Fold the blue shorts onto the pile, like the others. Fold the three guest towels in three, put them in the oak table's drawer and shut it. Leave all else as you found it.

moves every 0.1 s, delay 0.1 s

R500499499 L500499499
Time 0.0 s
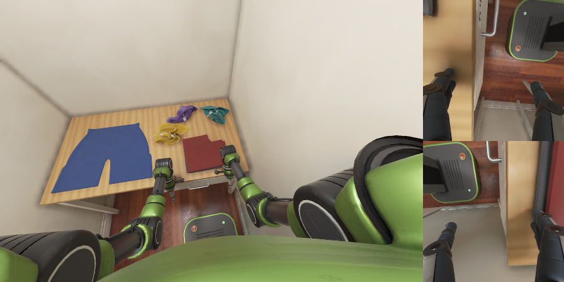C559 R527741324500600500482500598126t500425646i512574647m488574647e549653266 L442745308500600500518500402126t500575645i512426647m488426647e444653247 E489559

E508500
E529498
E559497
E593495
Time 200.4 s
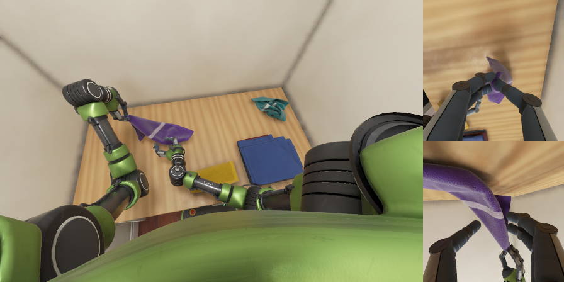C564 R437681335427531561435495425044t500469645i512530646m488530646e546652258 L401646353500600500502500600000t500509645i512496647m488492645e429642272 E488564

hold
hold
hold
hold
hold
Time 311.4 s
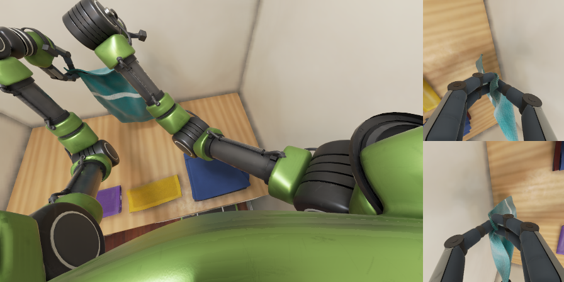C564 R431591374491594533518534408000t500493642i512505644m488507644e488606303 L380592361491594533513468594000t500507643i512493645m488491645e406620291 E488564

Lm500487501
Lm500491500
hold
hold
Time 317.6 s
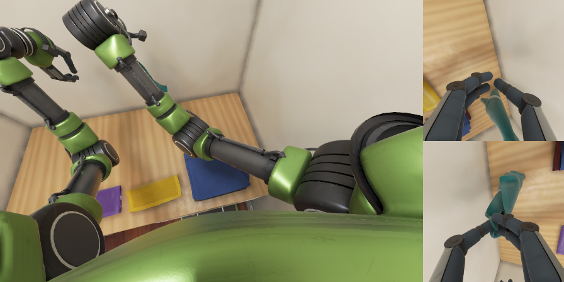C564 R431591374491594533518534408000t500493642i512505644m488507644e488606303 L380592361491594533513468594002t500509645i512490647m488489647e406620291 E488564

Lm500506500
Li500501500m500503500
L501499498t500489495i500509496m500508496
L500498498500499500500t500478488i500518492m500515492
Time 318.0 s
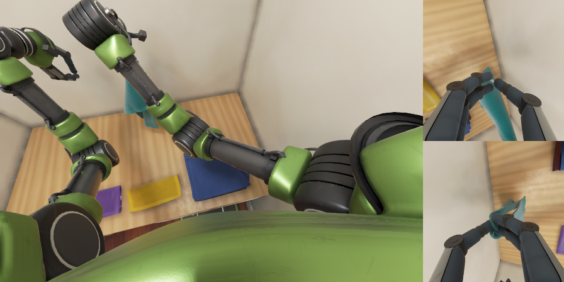C564 R431591374491594533518534408000t500493642i512505644m488507644e488606303 L380592361491594533513468594000t500507645i512492646m488495646e406620291 E488564

L498497498t500473483i500522488m500520488
L495495497500498499500t500480487i500517491m500516491
L494495497500497499500t500487493i500511495m500511494
L495496497t500495498i500505498m500505498
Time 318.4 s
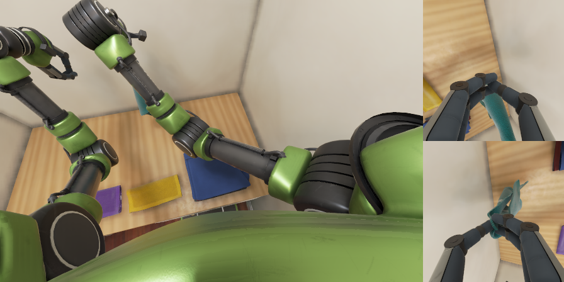C564 R431591374491594533518534408000t500493642i512505644m488507644e488606303 L379591361491594533511468594000t500499641i512498644m488498644e405620291 E488564

L497497498t500501500i500500501m500501500
Lt500506503i500496502m500496502
Lt500505502
hold
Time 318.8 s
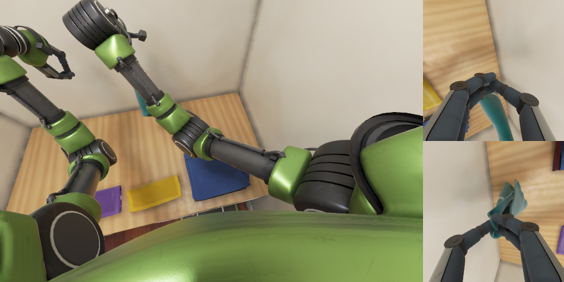C564 R431591374491594533518534408000t500493642i512505644m488507644e488606303 L377591361491594533510468594000t500503643i512495646m488496645e405619291 E488564

Lt500503501
hold
Lt500491495i500508496m500508496
Lt500481488i500516491m500516491
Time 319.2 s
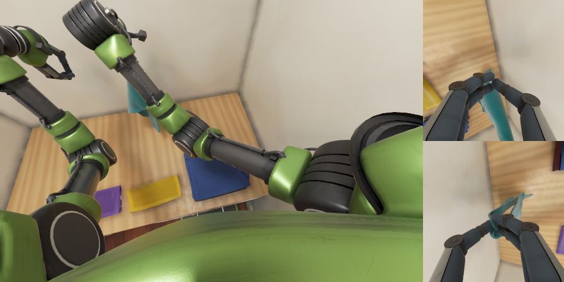C564 R431591374491594533518534408000t500493642i512505644m488507644e488606303 L377591361491594533510468594000t500504643i512494646m488495646e405619291 E488564

Lt500476485i500520489m500520489
Lt500484490i500514493m500514493
Lt500492495i500508496m500508496
Lt500499499i500502499m500503499
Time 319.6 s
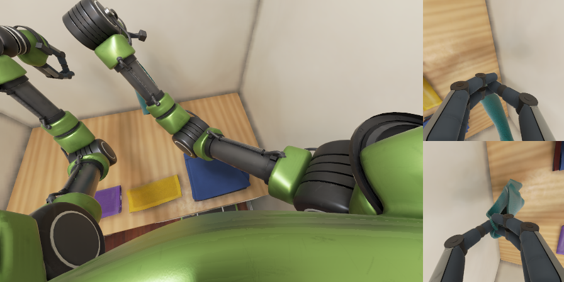C564 R431591374491594533518534408000t500493642i512505644m488507644e488606303 L377591361491594533510468594000t500499640i512498644m488498644e405619291 E488564

Lt500504502i500498501m500498501
Lt500507503i500495502m500495502
hold
hold
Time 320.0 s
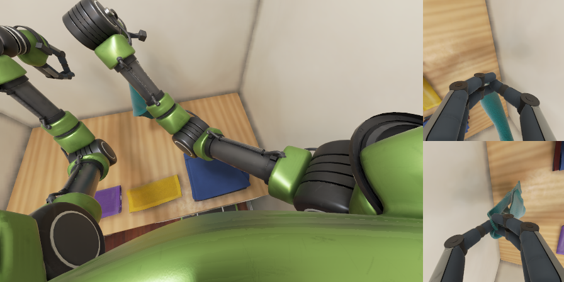C564 R431591374491594533518534408000t500493642i512505644m488507644e488606303 L377591361491594533510468594000t500504642i512494646m488494646e405619292 E488564

hold
Lt500490495i500508496m500508496
Lt500502502i500501501m500501501
Lt500503503i500501502
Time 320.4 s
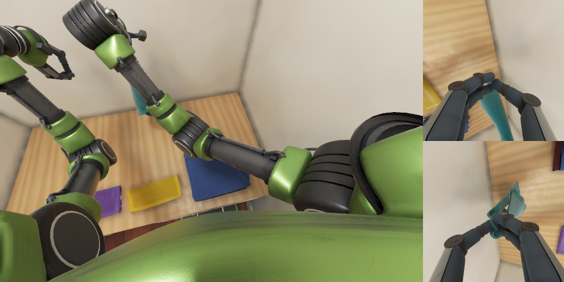C564 R431591374491594533518534408000t500493642i512505644m488507644e488606303 L377591361491594533510468594000t500504642i512495645m488495645e405619291 E488564

Lt500503503i500500502m500500502
Lt500500499i500502499m500503499
Lt500486492i500512494m500513494
Lt500477486i500520489m500520489
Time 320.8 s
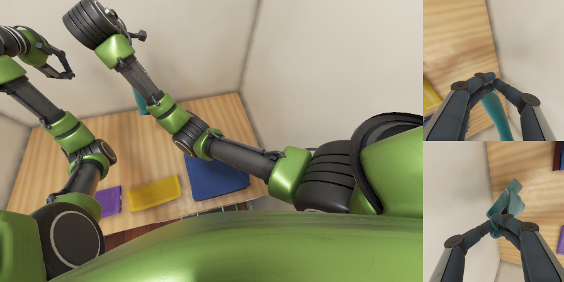C564 R431591374491594533518534408000t500493642i512505644m488507644e488606303 L377591361491594533510468594000t500505643i512497646m488497646e405619291 E488564

Lt500478487
Lt500486492i500512493m500512493
Lt500494497i500506497m500507497
Lt500501500i500501499m500502499
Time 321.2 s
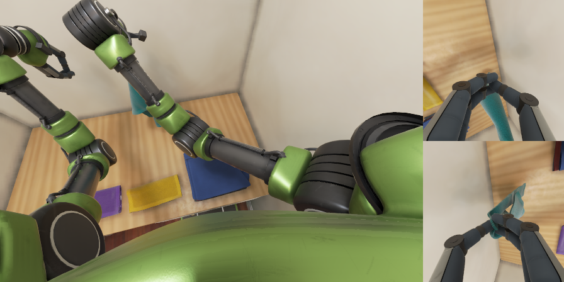C564 R431591374491594533518534408000t500493642i512505644m488507644e488606303 L377591361491594533510468594000t500502642i512499645m488499645e405619292 E488564

Lt500505502i500497501m500497501
hold
Lt500503501
hold
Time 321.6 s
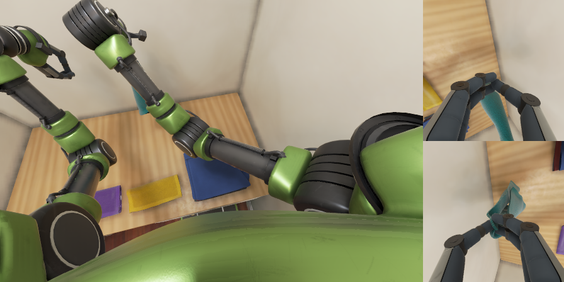C564 R431591374491594533518534408000t500493642i512505644m488507644e488606303 L377591361491594533510468594000t500505643i512496646m488497646e405619291 E488564

hold
hold
hold
Lm500501500
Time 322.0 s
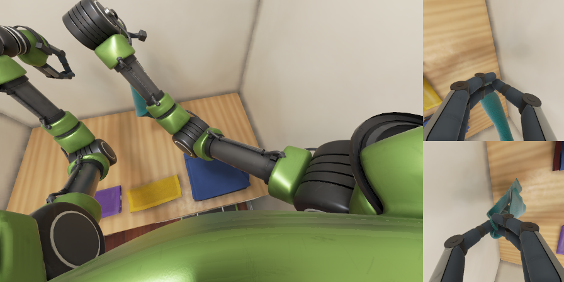C564 R431591374491594533518534408000t500493642i512505644m488507644e488606303 L377591361491594533510468594000t500506643i512496646m488496646e405619291 E488564

Lt500489495i500509496m500509496
Lt500479488i500517491m500517491
Lt500479487i500518490m500518490
Lt500487492i500512494m500512493
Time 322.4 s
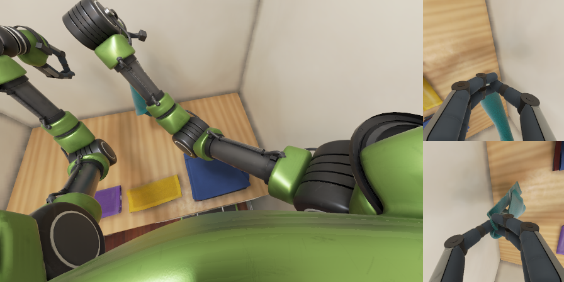C564 R431591374491594533518534408000t500493642i512505644m488507644e488606303 L377591361491594533510468594000t500501641i512499644m488499645e405619291 E488564

Lt500495497i500506497m500506497
Lt500501501i500501500m500501500
Lt500506503i500497502m500497502
Lt500505502i500497501m500497501
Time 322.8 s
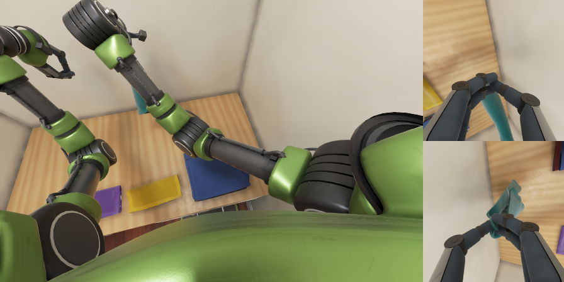C564 R431591374491594533518534408000t500493642i512505644m488507644e488606303 L377591361491594533510468594000t500503642i512498645m488498645e405619291 E488564

hold
hold
hold
Lt500495498i500504498m500504498
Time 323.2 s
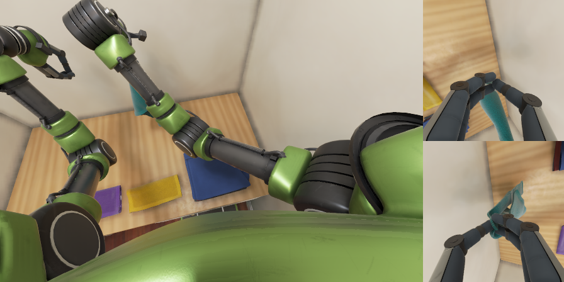C564 R431591374491594533518534408000t500493642i512505644m488507644e488606303 L377591361491594533510468594000t500507643i512496646m488496646e405619292 E488564

Lt500484491i500513493m500513493
Lt500476484i500520488m500520488
Lt500482489i500515492m500515492
Lt500491495i500509496m500509496
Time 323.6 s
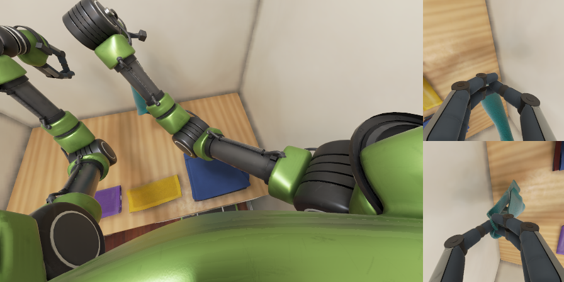C564 R431591374491594533518534408000t500493642i512505644m488507644e488606303 L377591361491594533510468594000t500500639i512500644m488500644e405619291 E488564

Lt500498500i500503499m500503499
Lt500504502i500499501m500499501
Lt500507503i500496502m500496502
hold
